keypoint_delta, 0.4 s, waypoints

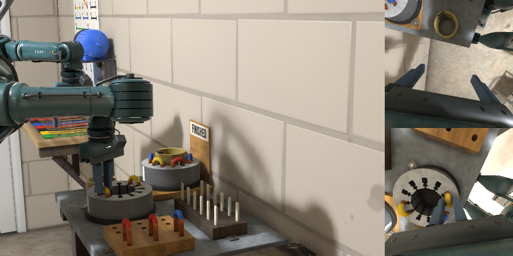R -231 431 1391, 0 100 1, -59 0 -81, 21. L -357 320 1705, 1 100 1, -92 2 -40, 110. Base. Camera 1367, 0 20 98, 100 2 0

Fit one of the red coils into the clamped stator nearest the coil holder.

R503465491505501504498501498 L500500500 B500500500
